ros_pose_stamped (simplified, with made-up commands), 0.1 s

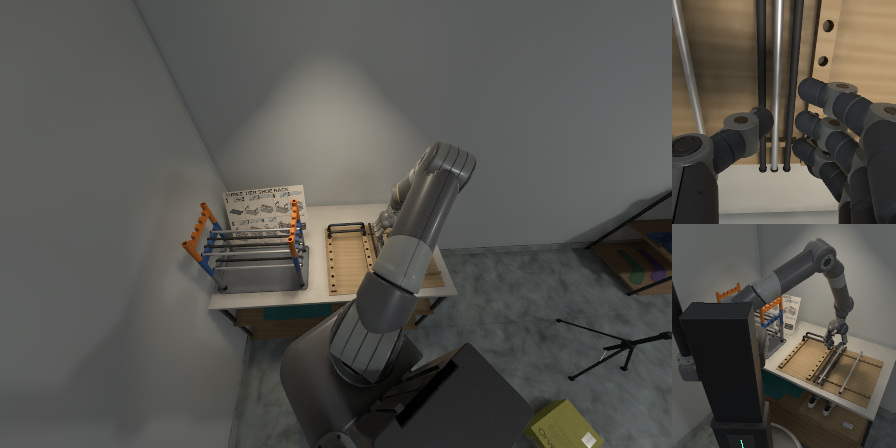R 406 -465 175, 4 7 -100, 50 86 8, 18, tips 0 -21 176, 30 20 178, 0 20 178, -30 20 179. Base. Head -35 50. Camera 3 112 1060, 52 -36 -77, -57 -82 0
pose: {position: {x: 0.4064, y: -0.4647, z: 0.1753}, orientation: {x: 0.261, y: 0.965, z: 0.037, w: 0.008}}
gripper: {position: 0.0182}
thumb: {thumb_x: 0.0000, thumb_y: -0.0215, thumb_z: 0.1761}
index: {index_x: 0.0303, index_y: 0.0201, index_z: 0.1784}
middle: {middle_x: 0.0000, middle_y: 0.0200, middle_z: 0.1783}
ring: {ring_x: -0.0303, ring_y: 0.0198, ring_z: 0.1786}
base: {forward: 0.0000, left: 0.0000, turn_left: 0.000}
head: {pan: -0.608, tilt: 0.878}

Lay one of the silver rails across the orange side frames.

pose: {position: {x: 0.3855, y: -0.5039, z: 0.1441}, orientation: {x: 0.261, y: 0.965, z: 0.034, w: 0.011}}
gripper: {position: 0.0181}
thumb: {thumb_x: 0.0000, thumb_y: -0.0214, thumb_z: 0.1762}
index: {index_x: 0.0303, index_y: 0.0203, index_z: 0.1784}
middle: {middle_x: 0.0000, middle_y: 0.0202, middle_z: 0.1783}
ring: {ring_x: -0.0303, ring_y: 0.0197, ring_z: 0.1787}
